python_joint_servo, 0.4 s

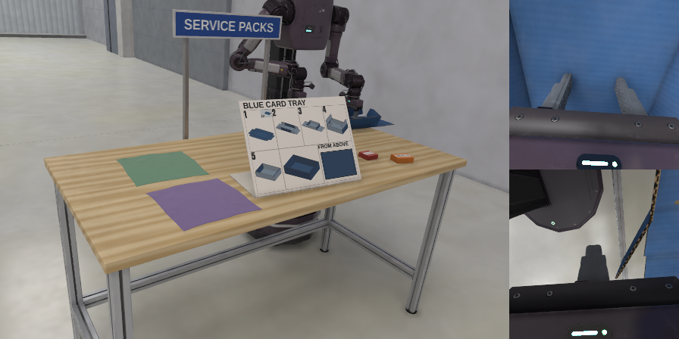R joints -25 28 -53 124 66 -84 -92, 187 -122 27, 1 0 -100, 99 -10 1, 0. L joints -7 3 -21 100 -7 -93 -67, 384 92 15, 0 0 -100, -100 9 0, 60. Torso joints 845. Base. Camera 1780 -1539 533, -75 55 -37, 57 82 7
right.servo_j([-0.442, 0.493, -0.931, 2.172, 1.158, -1.467, -1.612])
right.gripper.move(0.000)
left.servo_j([-0.121, 0.046, -0.371, 1.748, -0.116, -1.619, -1.175])
left.gripper.move(0.060)
torso.move(0.845)
base.move(0.000, 0.000, 0.000)

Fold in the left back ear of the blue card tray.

right.servo_j([-0.355, 0.494, -0.997, 2.144, 1.142, -1.513, -1.540])
left.servo_j([-0.124, 0.052, -0.377, 1.720, -0.114, -1.587, -1.169])
